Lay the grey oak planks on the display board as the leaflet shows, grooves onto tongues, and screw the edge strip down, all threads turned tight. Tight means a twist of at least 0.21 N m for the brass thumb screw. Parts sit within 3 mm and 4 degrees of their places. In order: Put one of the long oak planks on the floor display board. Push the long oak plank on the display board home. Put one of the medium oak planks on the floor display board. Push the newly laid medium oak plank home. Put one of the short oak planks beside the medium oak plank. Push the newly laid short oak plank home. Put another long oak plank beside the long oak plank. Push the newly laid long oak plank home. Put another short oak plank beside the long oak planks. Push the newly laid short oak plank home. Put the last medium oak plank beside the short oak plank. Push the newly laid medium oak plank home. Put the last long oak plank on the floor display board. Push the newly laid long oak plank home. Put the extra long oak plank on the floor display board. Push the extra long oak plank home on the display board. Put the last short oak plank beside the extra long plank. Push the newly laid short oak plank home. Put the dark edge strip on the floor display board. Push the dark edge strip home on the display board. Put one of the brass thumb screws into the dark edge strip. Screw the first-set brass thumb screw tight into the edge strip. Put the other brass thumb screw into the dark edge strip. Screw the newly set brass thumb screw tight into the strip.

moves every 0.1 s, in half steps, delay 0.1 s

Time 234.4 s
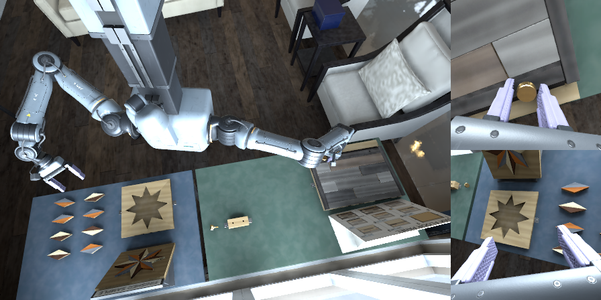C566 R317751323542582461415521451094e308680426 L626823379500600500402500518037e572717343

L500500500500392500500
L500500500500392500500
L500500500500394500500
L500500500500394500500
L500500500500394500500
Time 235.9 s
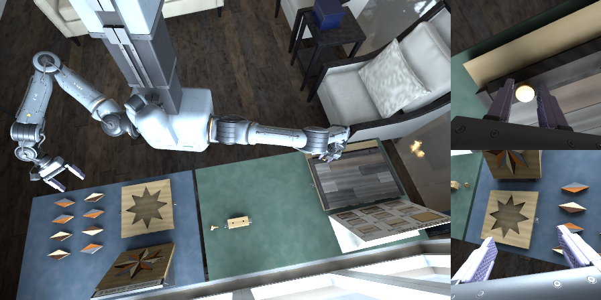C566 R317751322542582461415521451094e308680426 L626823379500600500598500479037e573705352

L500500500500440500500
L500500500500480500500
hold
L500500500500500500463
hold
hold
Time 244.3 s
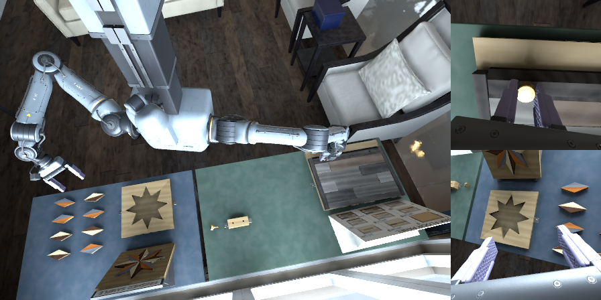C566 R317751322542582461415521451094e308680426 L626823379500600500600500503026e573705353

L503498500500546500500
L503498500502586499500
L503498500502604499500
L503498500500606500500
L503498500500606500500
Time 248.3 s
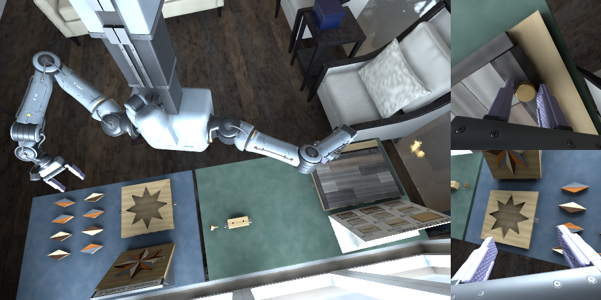C566 R317751322542582461415521451094e308680426 L626823379500600500542500591037e570727340

L500498500500398500500
L500500500500394500500e502476506
L498500501500394500500
L498500501500394500500
L500500500500394500500
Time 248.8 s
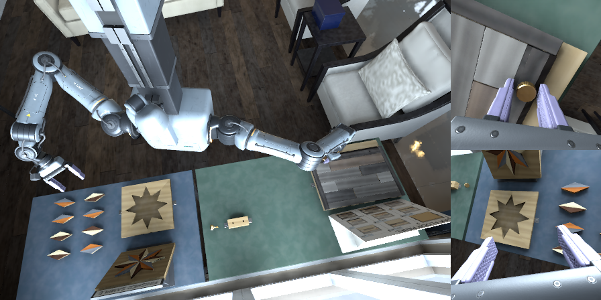C566 R317751323542582461415521451094e308680426 L626823379500600500445500584037e571722342

L500500500500394500500
L500500500500396500500
L502500499500396500500
L500500500500394500500
L500500500500394500500
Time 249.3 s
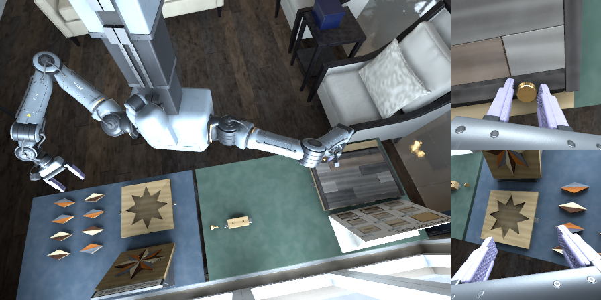C566 R317751322542582461415521451094e308680426 L626823379500600500400500497037e572717344

L501500502500394500500
L500500500500394500500
L500500500500396500500
L500498500500396500500
L500500500500394500500
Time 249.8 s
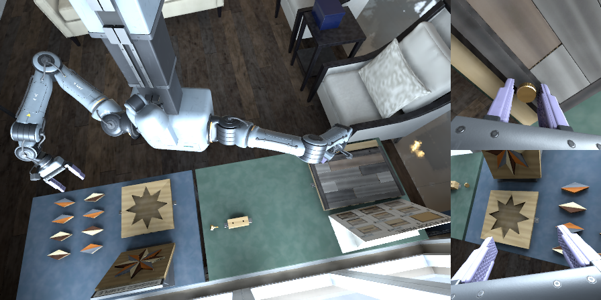C566 R317751322542582461415521451094e308680426 L626823379500600499450500413037e572713346

L500500500501394502500
L500500500501394502500
L500500500500394500500
L500500500502396499500
L500500500502396499500
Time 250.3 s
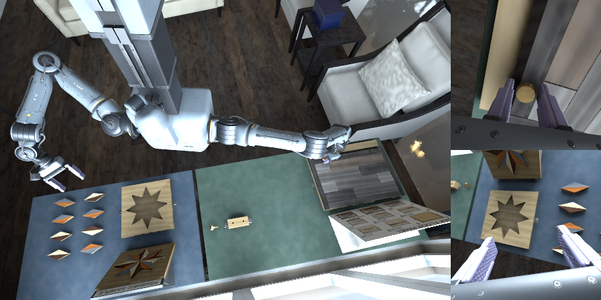C566 R317751323542582461415521451094e308680426 L626823379500600500548500412037e572709349

L502498499500394500500
L500500500500394500500
L500500500500396500500
L500500500500402500500
L500500500500440500500
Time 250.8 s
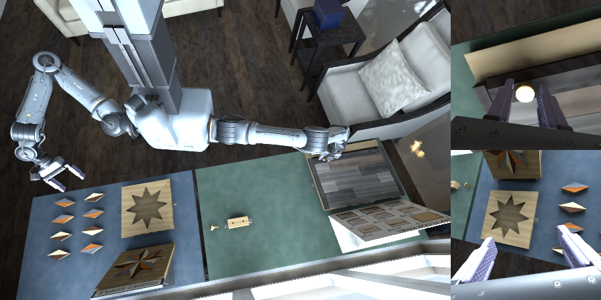C566 R317751322542582461415521451094e308680426 L626823379500600500600500493037e573705352

L500500500500480500500
hold
L500500500500502500463
hold
hold
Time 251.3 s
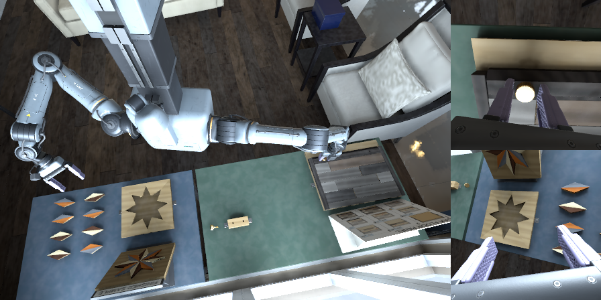C566 R317751322542582461415521451094e308680426 L626823379500600500600500501030e573705352

hold
hold
hold
L503500500500508500500
L503500500500544500500
L502500499500584500500
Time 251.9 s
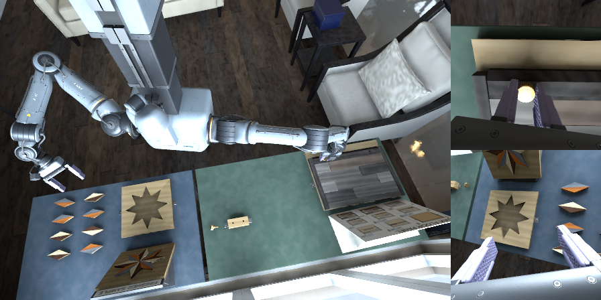C566 R317751322542582461415521451094e308680426 L626823379500600500600500494026e573706352

L502500499500604500500
L502500499500608500500
L503500500500606500500
L503500500500606500500
L502500499500606500500
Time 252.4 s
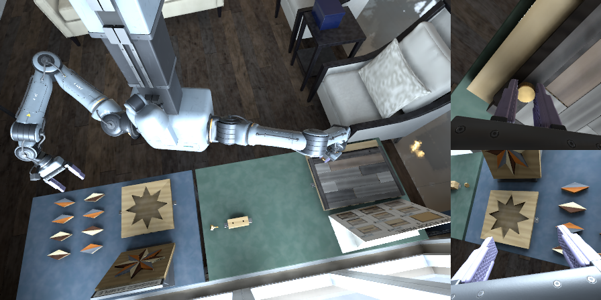C566 R317751322542582461415521451094e308680426 L626823379500600500550500413026e572709349

L502500499500606500500
L500500500500606500500
L501500502500606500500
L501500502500606500500
L501500502500606500500
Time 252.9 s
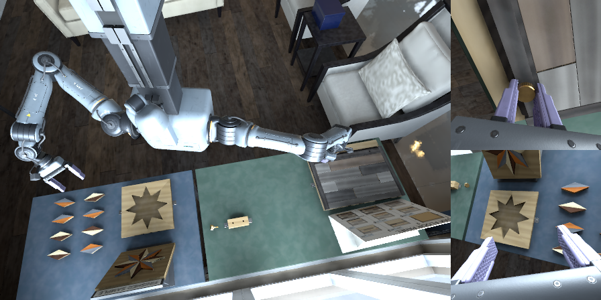C566 R317751322542582461415521451094e308680426 L626823379500600500452500412026e572713346

L501500502498606501500
L501500502498606501500
L501500502500606500500
L501500502500606500500
L501500502500606500500
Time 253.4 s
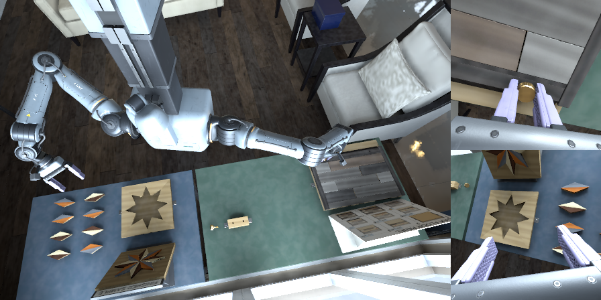C566 R317751322542582461415521451094e308680426 L626824379500600500400500495026e571718343

L501500502500606500500
L503500500500604500500
L503500500500606500500
L503500500500606500500
L503500500500606500500
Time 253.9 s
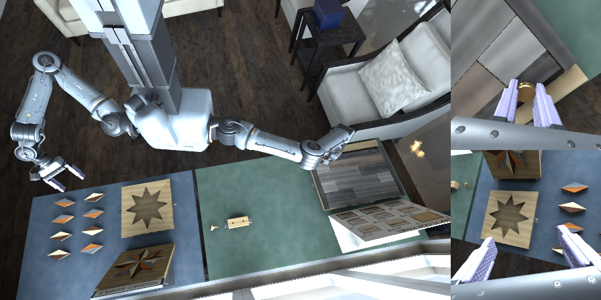C566 R317751322542582461415521451094e308680426 L626824379500600500444500583026e571722342

L503500500500606500500
L503500500500606500500
L503500500500606500500
L503500500500598500500
L503500500500560500500
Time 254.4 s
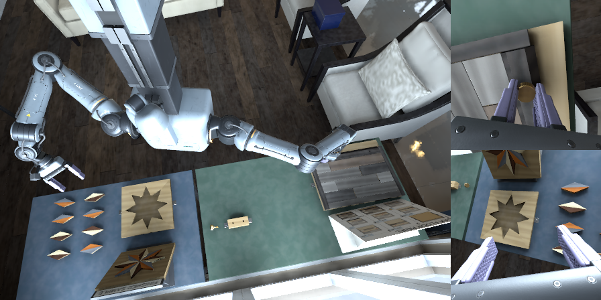C566 R317751322542582461415521451094e308680426 L626824379500600500541500591026e570728340

L503500500499520498500
hold
L503500500500500500500
hold
hold
L503500500500498500511
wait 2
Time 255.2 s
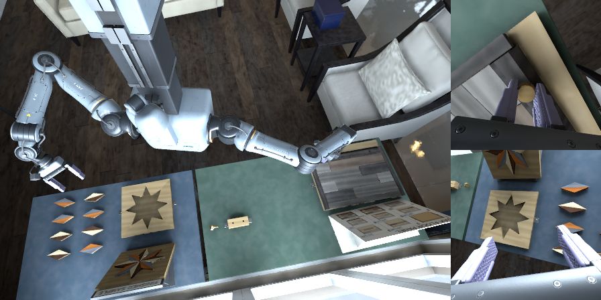C566 R317751322542582461415521451094e308680426 L626824379499600500556500583026e570728340

hold
hold
hold
L500500500500492500500
L500500500500454500500
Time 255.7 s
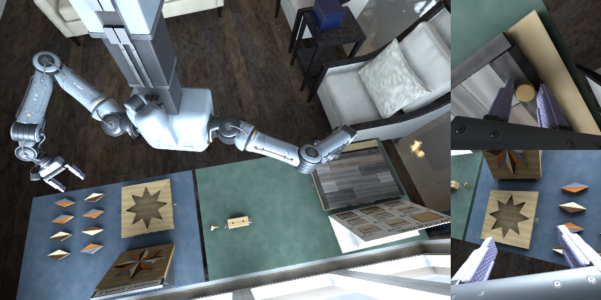C566 R317751322542582461415521451094e308680426 L626824379500600500554500584037e570728340

L500500500500414500500
L500500500500398500500
L500500500500394500500
L500500500502394499500
L500500500502394499500
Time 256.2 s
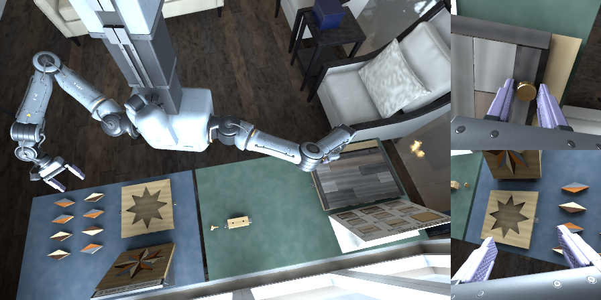C566 R317751323542582461415521451094e308680426 L626824379500600500465500594037e571723341

L500500500500394500500
L498498501500394500500
L500498500500394500500
L502500499500394500500
L500500500500394500500
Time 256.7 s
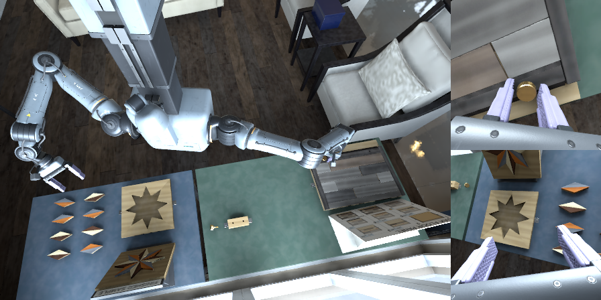C566 R317751322542582461415521451094e308680426 L626823379499600500402499518037e572719343

L500500500502394499500
L500500500502396499500
L500500500500396500500
L500500503500394500500
L500500500500394500500
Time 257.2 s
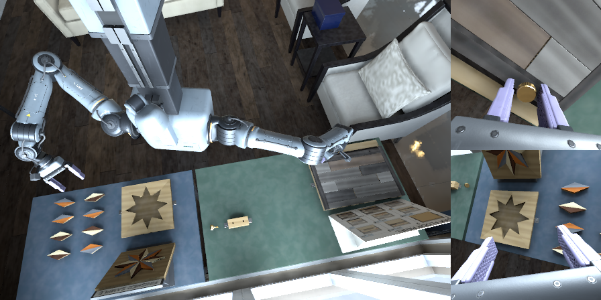C566 R317751323542582461415521451094e308680426 L626824379499600500433500425037e572714346

L500500497500394500500
L500500500502394499500
L500500500502394499500
L500500500500396500500
L500500500500396500500
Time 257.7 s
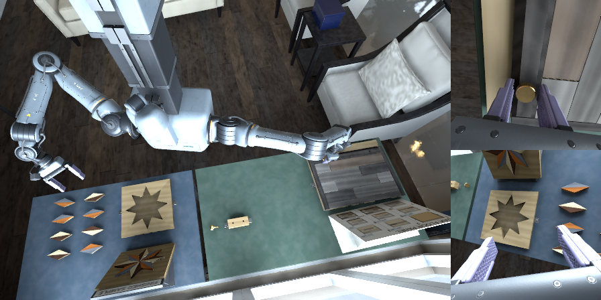C566 R317751322542582461415521451094e308680426 L626824379500600500529500404037e572710348

L500500500500394500500
L502500499500394500500
L500500500500394500500
L500500500500394500500
L500500500500402500500
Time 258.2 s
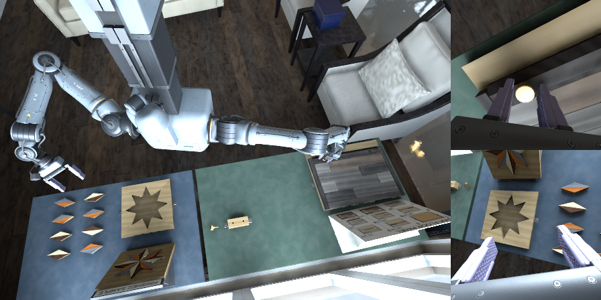C566 R317751323542582461415521451094e308680426 L626824379500600500597500475037e573707351

L500500500500440500500
L500498500500480500500
hold
L500500500500500500463
hold
hold
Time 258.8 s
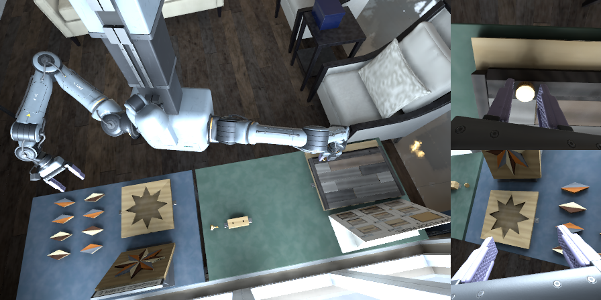C566 R317751322542582461415521451094e308680426 L626823379500600500600500502037e573706352

hold
hold
hold
L503500500502508499500
L503500500502546499500
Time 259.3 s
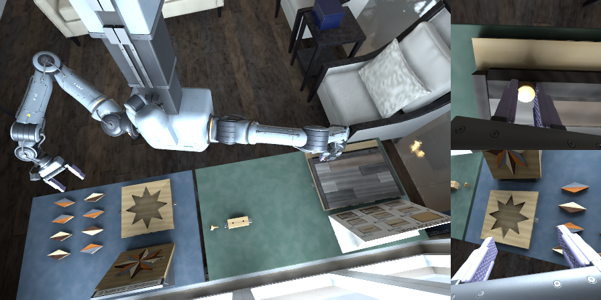C566 R317751322542582461415521451094e308680426 L626824379500600500600500501026e573706352

L503500500500588500500
L503500500500604500500
L503500500500606500500
L503500500500608500500
L503500500500608500500
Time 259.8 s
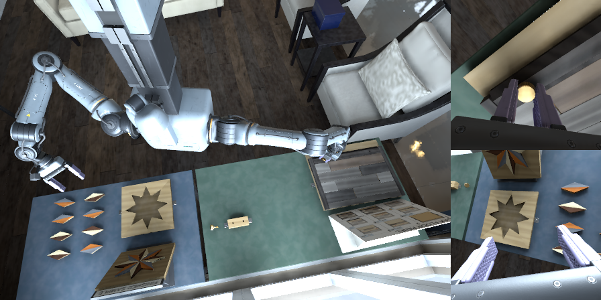C566 R317751322542582461415521451094e308680426 L626824379500600500567500426026e573709349

L503500500500606500500
L503500500499606498500
L503500500499608498500
L503500500500608500500
L503500500500606500500
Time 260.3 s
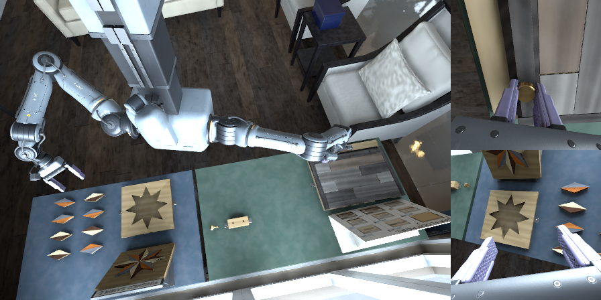C566 R317751322542582461415521451094e308680426 L626824379500600500471500404026e572713346

L501500502499606498500
L501500502497608500500
L501500502500608500500
L501500502500606500500
L501500502500606500500
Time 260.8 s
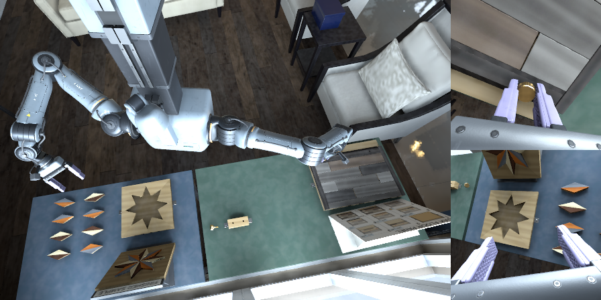C566 R317751322542582461415521451094e308680426 L626824379500600500403500476026e572717344

L501500502500606500500
L503500500500606500500
L503500500500606500500
L503500500502608499500
L503500500502608499500
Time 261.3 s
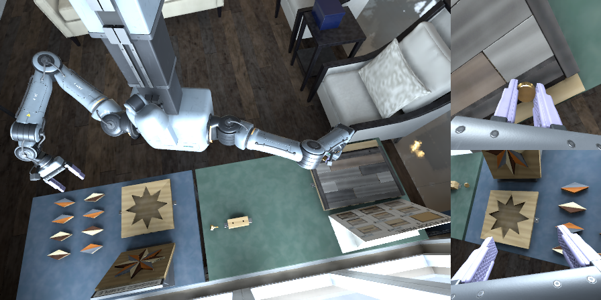C566 R317751322542582461415521451094e308680426 L626824379500600499429500571026e571722342

L503500500500606500500
L502500499500608500500
L500500500500604500500
L498500501500580500500e499506498
L500500500500554500500
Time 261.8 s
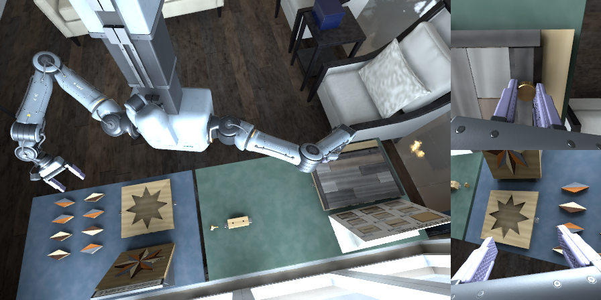C566 R317751322542582461415521451094e308680426 L626824379500600500519500598027e570726341

L500500500500534500500
L500500500500520500500
L501500502501510502500
hold
hold
